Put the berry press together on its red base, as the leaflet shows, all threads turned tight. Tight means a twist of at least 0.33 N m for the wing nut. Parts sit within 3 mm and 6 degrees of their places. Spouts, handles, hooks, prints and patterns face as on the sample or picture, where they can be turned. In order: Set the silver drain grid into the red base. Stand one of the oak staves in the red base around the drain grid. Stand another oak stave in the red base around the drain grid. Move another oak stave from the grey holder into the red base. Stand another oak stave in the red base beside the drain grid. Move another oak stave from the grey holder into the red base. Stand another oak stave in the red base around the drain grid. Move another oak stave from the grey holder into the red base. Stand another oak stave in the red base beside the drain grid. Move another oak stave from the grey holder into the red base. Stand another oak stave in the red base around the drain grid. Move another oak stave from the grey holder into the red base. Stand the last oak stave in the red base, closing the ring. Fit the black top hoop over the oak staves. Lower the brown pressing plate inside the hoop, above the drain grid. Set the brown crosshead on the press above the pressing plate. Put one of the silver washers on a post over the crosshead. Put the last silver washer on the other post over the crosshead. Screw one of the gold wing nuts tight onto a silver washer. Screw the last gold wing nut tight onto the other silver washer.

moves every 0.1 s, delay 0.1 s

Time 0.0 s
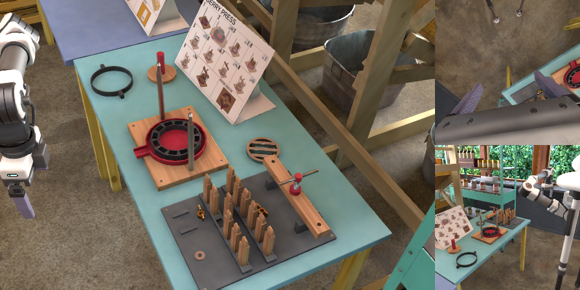C547 R412695402500600500498500600110e388662486

hold
R500497500
R500490500e500491500
R500482500e500482500
R500476500e500476500
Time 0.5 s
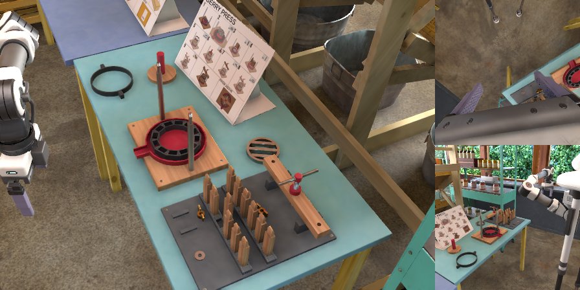C547 R412691402500600500498500600110e387658486

R500477500e500477500
R500481500e500479501
R500490500e500487501
hold
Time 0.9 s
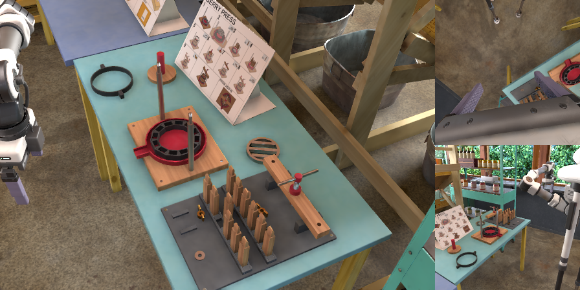C547 R412683402500600500498500600110e388650486

hold
hold
hold
hold
B504500504
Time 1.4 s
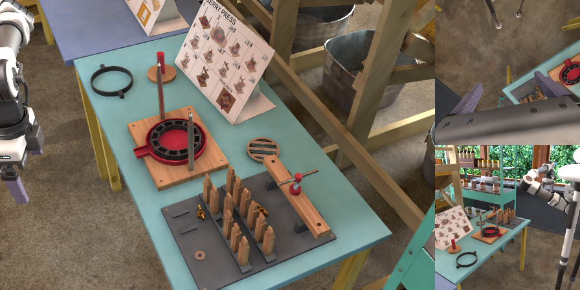C547 R412683402500600500498500600110e387650486

B514499512
B528497524
B541496535
B551496545
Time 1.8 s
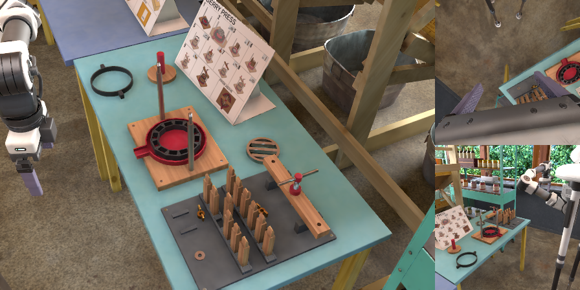C547 R423683410500600500492500600110e393650492

B559497552
B564497557
B567497559
B566496558
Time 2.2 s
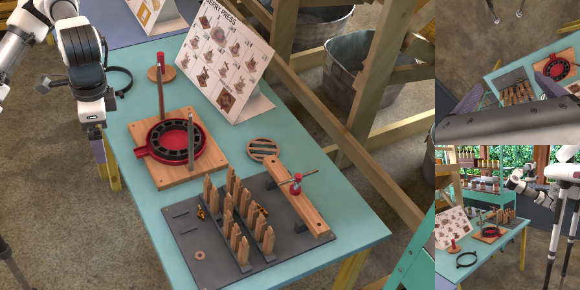C547 R449683433500600500476500597110e407650510

B562496554
B555497549
B546497541
B535498532
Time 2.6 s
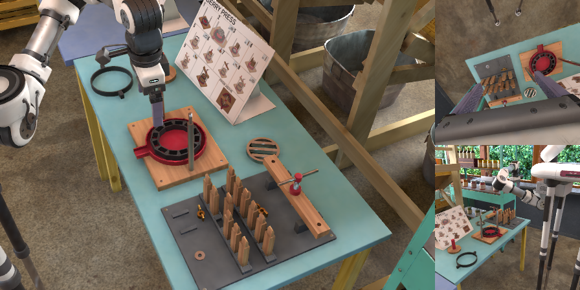C547 R470683458500600499463500593110e416650528

B523498520
B510499509
hold
hold
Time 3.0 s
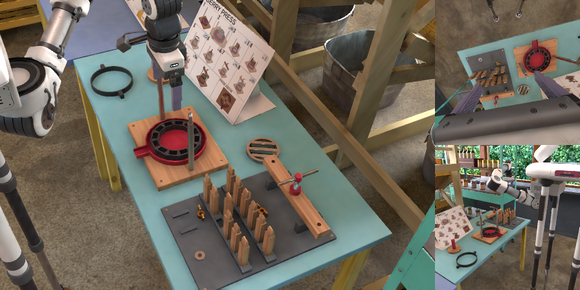C547 R474683465500600499459500591110e418650532

hold
hold
hold
hold
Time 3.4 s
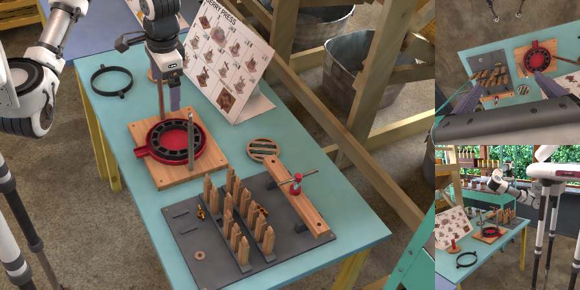C547 R474683465500600500459500591110e418650532

hold
R504502503500496500460
R508504506500491500460
R513510510500486500460
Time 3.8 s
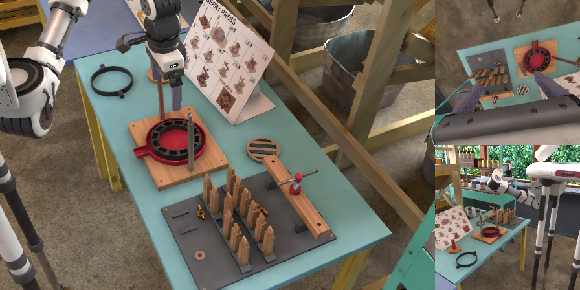C547 R475684466500600500454500589110e418649532

R516515513500482500500
R519519514500480500460e500503502
R519519514500480500460e508513504
R519519514500480500460e509515505
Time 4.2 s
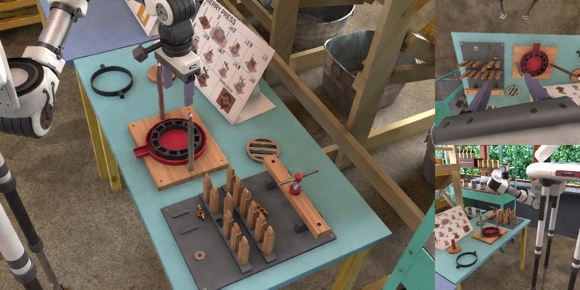C547 R483691471499600500432500573070e419651533

R519520514501480500460
R518520514501480499460
R518519514501480499469
R519519515500480500500e505506501
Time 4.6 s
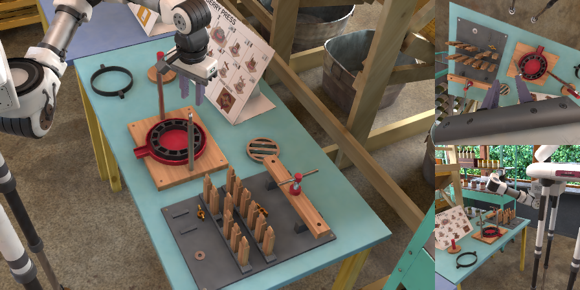C547 R490699477500600500414500551030e421654533

R519519514500480500500e511517504
R519520514500480500500e511518504
R519520514500480500500e509511502
R518519514500480499500
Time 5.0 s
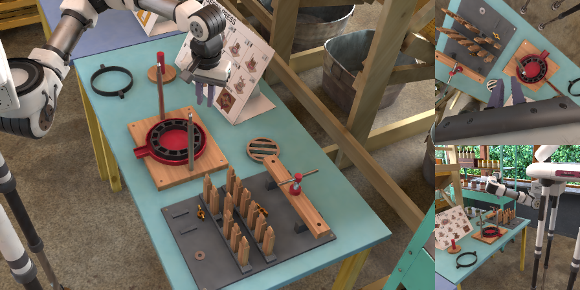C547 R499707482499600500403499524016e425659534

R518519514501480499500
R519519514501480500500
R519519514500480500500
R519519514500480500500
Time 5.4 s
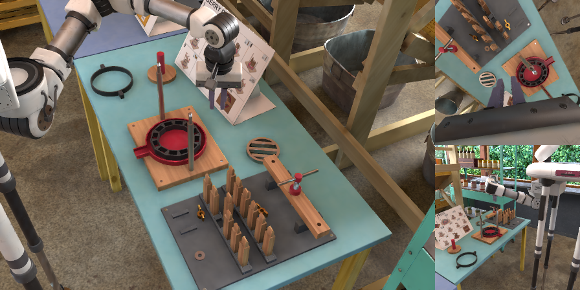C547 R507715488499600500400499495016e429661534

R518520514500480500500
R519519514500480499500
R519520514500480499500
R519519514501480500500
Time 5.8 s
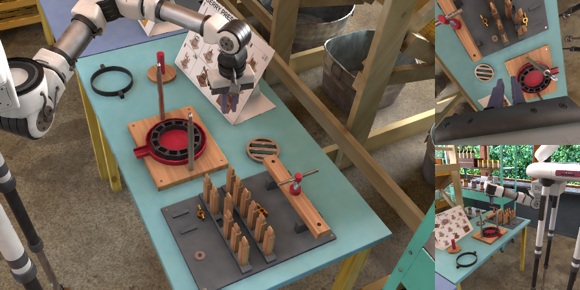C547 R515723493499600500406499467016e433664533

R518519514501480500500
R518519514500480500500
R519520515500480499500
R519520514500480499500
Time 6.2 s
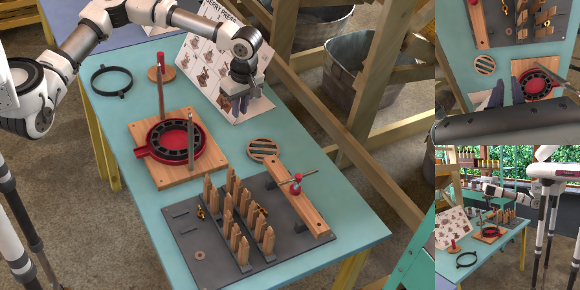C547 R523731499499600500419499441016e438668531

R518519514501480500500
R519519514501480500500
R519521514500480500500
R518523514500480500500
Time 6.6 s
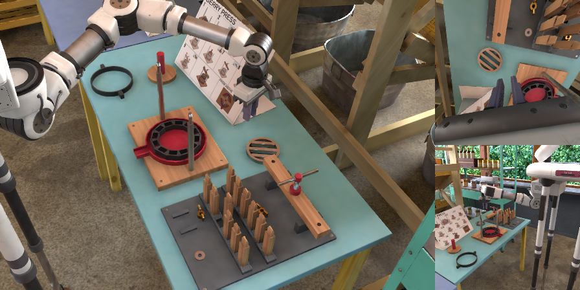C547 R531740505499600500440499420016e444673529

R518525514500480500500
R518528513501480499500
R518533512501480499500
R516541512501480500500
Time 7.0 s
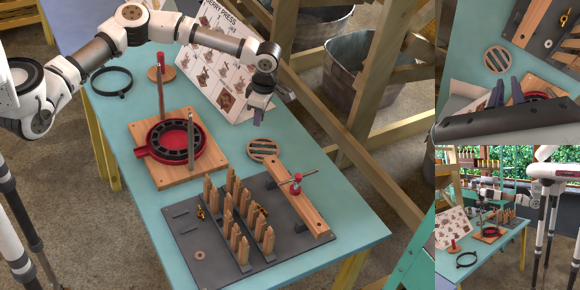C547 R538751510499600500465499406016e450680525

R514548511500481500500
R510552508500485499500
R506551505500489499500
R502541502500494500500
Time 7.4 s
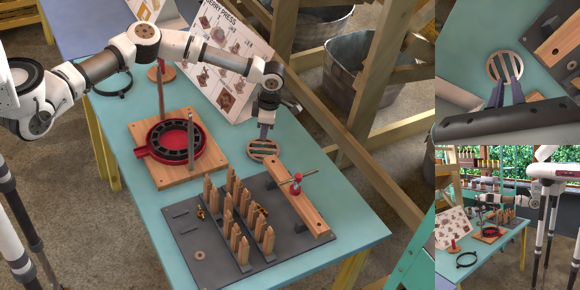C547 R543772513499600499487499401016e456692522

R501529500501497500500
R500514500
R500505500
hold
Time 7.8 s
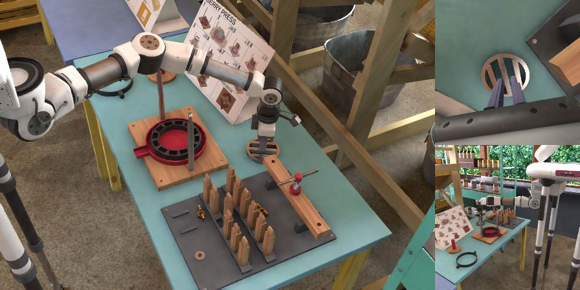C547 R543780513499600500490500400016e457696520

hold
R502504502
R504509503
R503514502
R501514500
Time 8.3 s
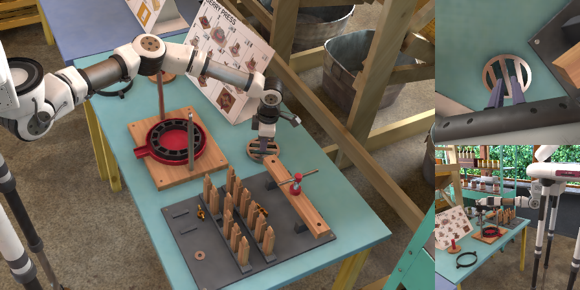C547 R544782514499600500490500401016e458698519

R500508500
hold
hold
R500500500500499500484
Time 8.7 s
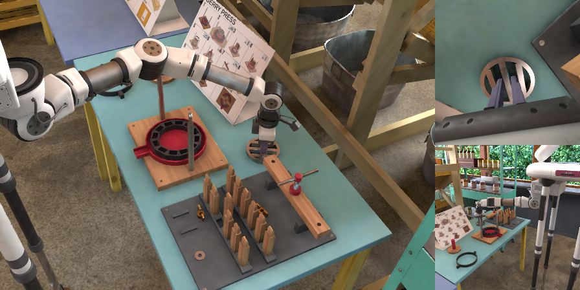C547 R544785514499600500490500401016e458699519

hold
hold
hold
hold
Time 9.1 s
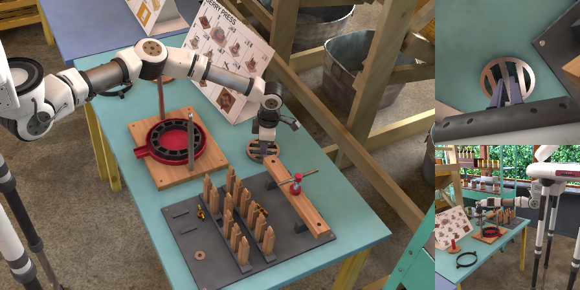C547 R544785514499600500491500400011e458699519

hold
R500490500
R498478500
R488468500500497499500
R475466500499494500500
R461473501499492500500
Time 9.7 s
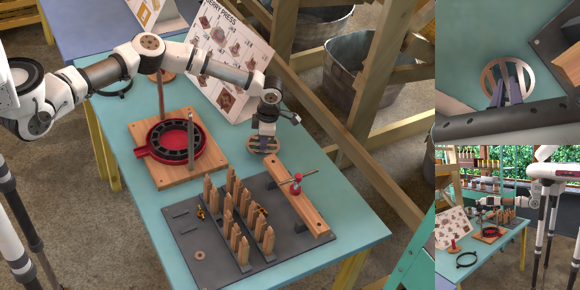C547 R541776514500600500493500400011e453692525

R452483501500490500500
R447491501500489501500
R445492500499489501500
R445493500499489501500
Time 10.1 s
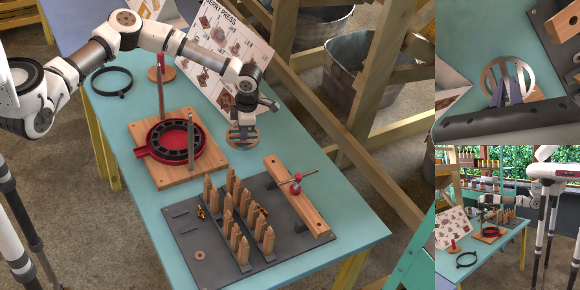C547 R522769515500600500507500400011e435683536

R445492501500488500500
R446493501500488500500
R446492500500489501500
R446492500499489501500
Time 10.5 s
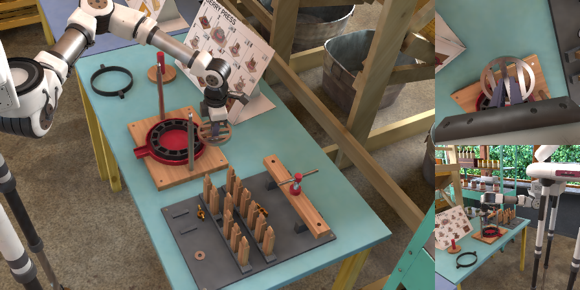C547 R499766516500600500524500403011e415676542

R447493500499489500500
R451500501500490500500
R459507501500491501500
R475514500
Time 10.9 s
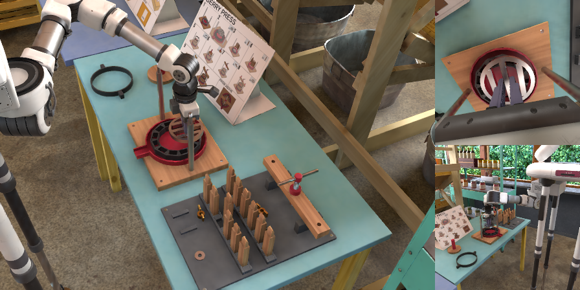C547 R478765517500600500538500407011e398671544

R490516500500498500500
R498512499500499500500
hold
hold
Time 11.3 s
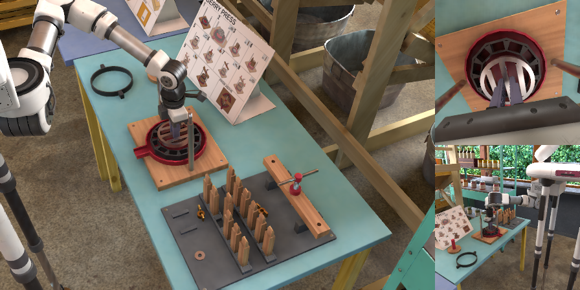C547 R474770517499600499541499409011e397673544

hold
R501503502
R502507504500500501500
R501509503
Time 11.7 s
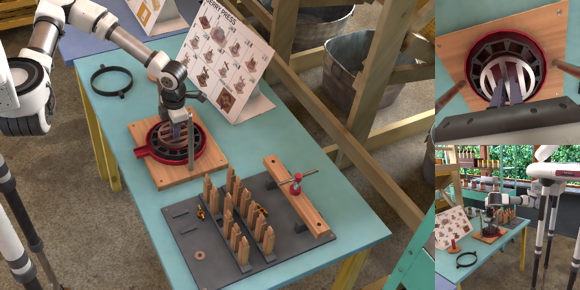C547 R474772518499600499541500409011e397674544

R500509501
R500510500
R500511500
R500510500
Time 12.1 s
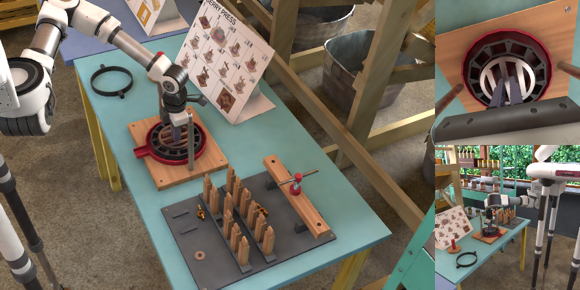C547 R474776518498600499541500409011e399676545

R500508500
R500505500
hold
R500500500
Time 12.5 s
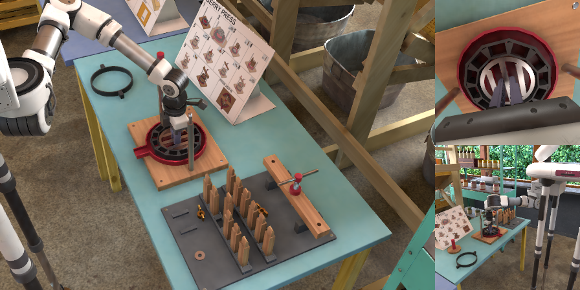C547 R474778518499600499541500409011e399678545

hold
R500500500500500500510
R500500500500500500506
hold
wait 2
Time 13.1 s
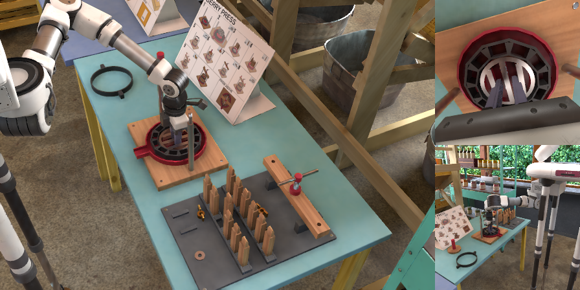C547 R474778518499600499541500409017e399678545

hold
R500499500
R500490500
R500479500500500500514
R500468498
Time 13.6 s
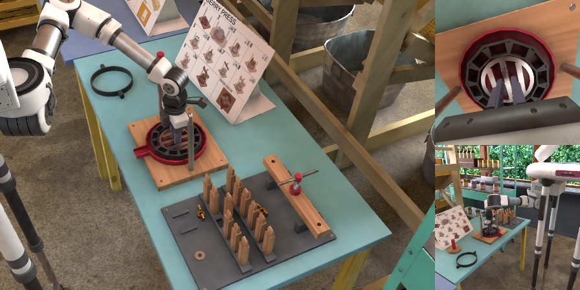C547 R474774518499600499541500409017e398675545

R498462495
R495456486
R493453476e488474493
R490453468e486488496
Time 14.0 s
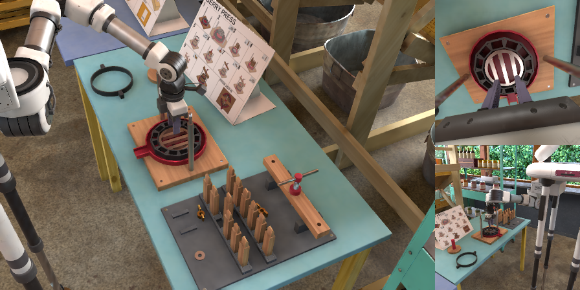C547 R472757513499600499541500409031e394665542

R491456463e489493498
R496461459e501502501
R504465455500499500500e516500501
R516474453e535494498
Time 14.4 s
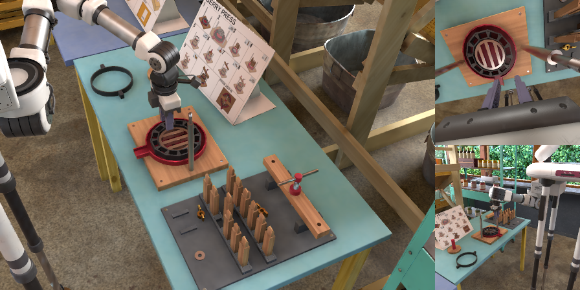C547 R470740496499600500542500409031e394664542

R528484453
R537494455e561503495
R541500458499500499500e564517493
R543503460e562517489
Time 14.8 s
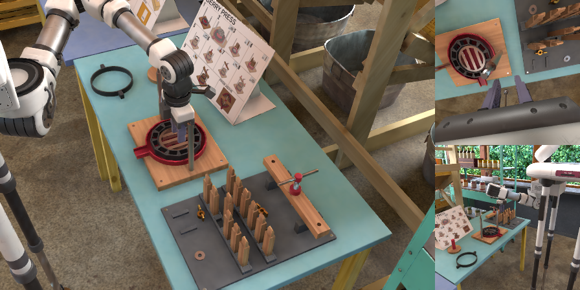C547 R483736477499600500542500409031e418664539

R542506462
R536517467
R528529475
R516532486
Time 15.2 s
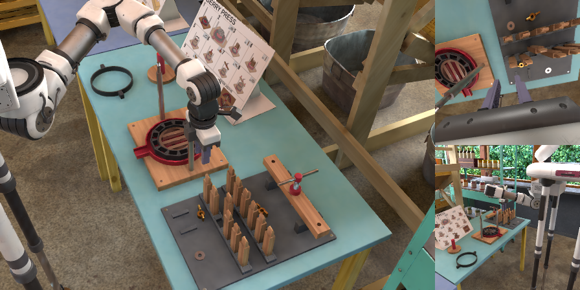C547 R498743463499600499542500409031e439669531

R506526495
R500514500
hold
R499501500501500500500
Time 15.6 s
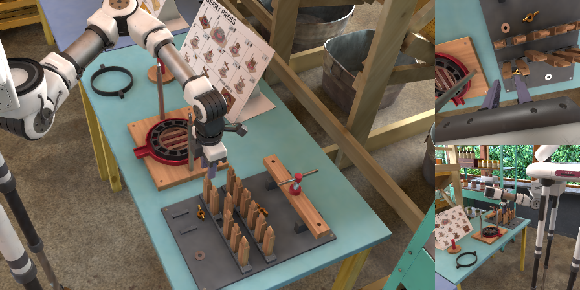C547 R499750462500600499542499409031e442672530

R500500500
hold
hold
hold
R500507501500501500500
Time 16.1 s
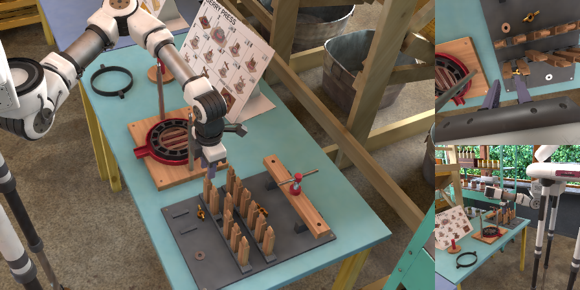C547 R499750462500600500542500409031e442672530

R501513501500502499500
R501517500
R500516499
R500515500
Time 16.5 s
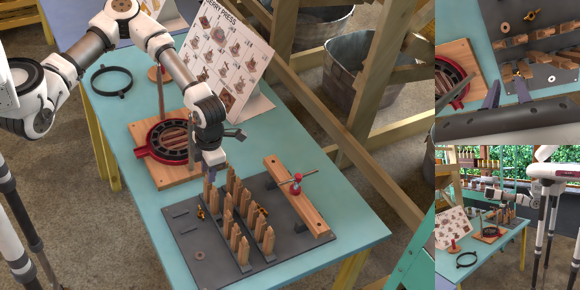C547 R499756462500600500540500408031e443675530

R500512500
R500508500
hold
hold
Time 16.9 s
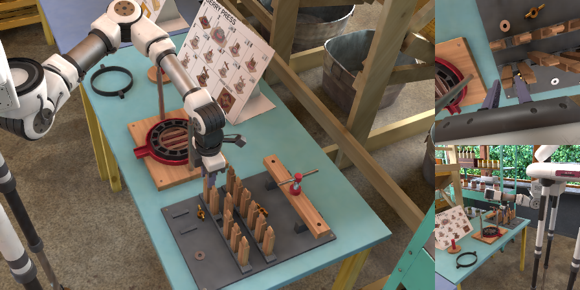C547 R499759462500600500540500408031e444677530

R500499500500501500469
hold
hold
hold
hold
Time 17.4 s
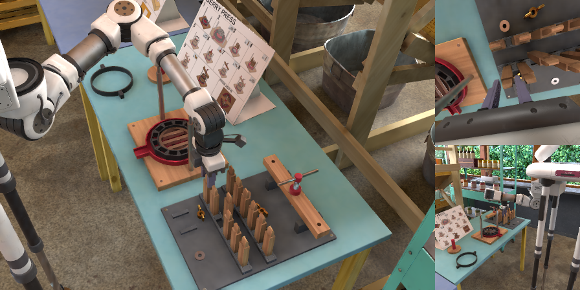C547 R499759462500600500540500408024e443677530

hold
hold
hold
R500490500
R499479501
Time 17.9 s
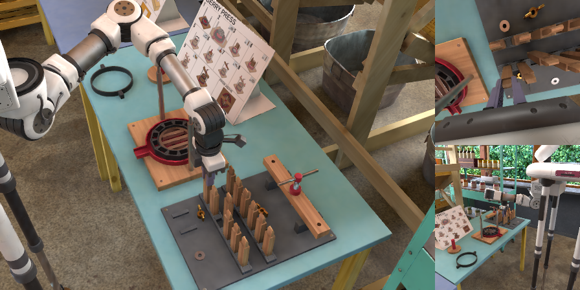C547 R499759462500600500540500408018e443676530

R496468503500504500500
R492464506500510500500
R487468509500515500500
R483477513500518501500
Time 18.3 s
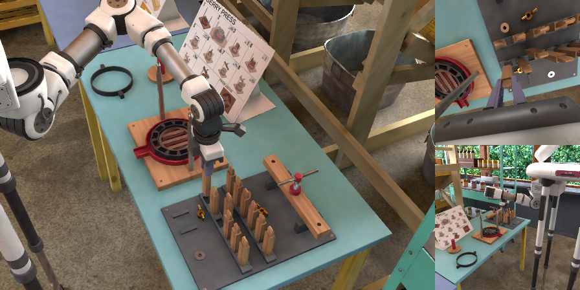C547 R497746464501600500531500405018e437669532

R480485514500520501500e475499512
R479490515500520501500
R479492515500520500500
R480492515500520500500
